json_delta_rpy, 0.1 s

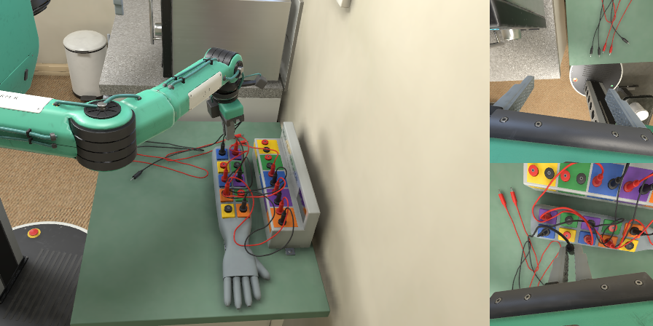R 648 99 200, 12 10 -99, 53 -85 -1, 11. L 321 329 412, 0 0 -100, 0 -100 0, 110. Camera 731 -821 931, -3 74 -67, 99 12 10

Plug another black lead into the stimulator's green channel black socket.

{"right": {"position": {"x": 15.4, "y": 2.8, "z": 0.4}, "rotation": {"roll": 1.6, "pitch": -3.2, "yaw": -2.1}, "grip": 0.00}}
